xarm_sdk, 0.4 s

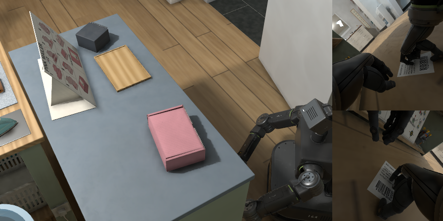R 504 -60 0, 7 0 -100, 99 -11 7, 30, tips 13 10 91, 13 68 92, 5 37 63, -8 34 55, -18 33 50. L 558 16 64, 15 -27 -95, -46 83 -31, 9, tips 13 -28 105, 18 -50 105, 3 -49 106, -10 -50 102, -23 -52 92. Base. Camera 454 1265 2089, 17 -64 -75, -98 -21 -5
right.set_servo_cartesian([504.1, -60.4, -0.1, 176.2, -0.3, 83.9])
right.set_gripper_position(312)
right.move_thumb(12.6, 9.9, 90.7)
right.move_index(12.9, 67.6, 91.6)
right.move_middle(5.1, 36.5, 62.6)
right.move_ring(-7.9, 33.9, 55.2)
right.move_little(-17.9, 32.8, 49.9)
left.set_servo_cartesian([557.7, 16.4, 63.6, -161.9, -0.2, -151.0])
left.set_gripper_position(91)
left.move_thumb(12.7, -28.3, 105.0)
left.move_index(17.5, -49.7, 105.2)
left.move_middle(3.2, -49.4, 105.6)
left.move_ring(-10.5, -50.0, 101.9)
left.move_little(-23.4, -51.6, 91.8)
base.move(0.0, 0.0, 0.0)

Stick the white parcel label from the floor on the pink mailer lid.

right.set_servo_cartesian([509.0, -61.6, 2.6, 174.1, -0.1, 84.0])
right.set_gripper_position(294)
right.move_thumb(13.6, 11.8, 90.9)
right.move_index(12.5, 67.7, 91.6)
right.move_middle(5.1, 36.6, 62.7)
right.move_ring(-7.9, 33.9, 55.3)
right.move_little(-17.7, 33.2, 49.6)
left.set_servo_cartesian([557.7, 16.4, 63.8, -161.9, -0.2, -151.0])
left.set_gripper_position(93)
left.move_thumb(12.4, -27.7, 105.0)
left.move_index(17.5, -49.7, 105.0)
left.move_middle(4.0, -49.9, 105.1)
left.move_ring(-10.5, -50.3, 102.0)
left.move_little(-23.2, -52.3, 91.8)
base.move(0.3, 0.0, 0.0)
